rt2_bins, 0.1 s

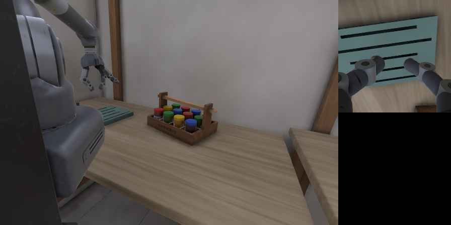R 732 117 172, 5 -5 -100, 69 -72 8, 28, tips 0 -27 176, 30 124 157, 0 24 178, -30 122 160. Base. Camera -227 -222 364, 94 -8 -33, -7 -100 5

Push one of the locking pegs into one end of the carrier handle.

0 134 143 124 128 128 128 207 128 128 128 128 128 128 128 128 128 128 128 128 128 128 128
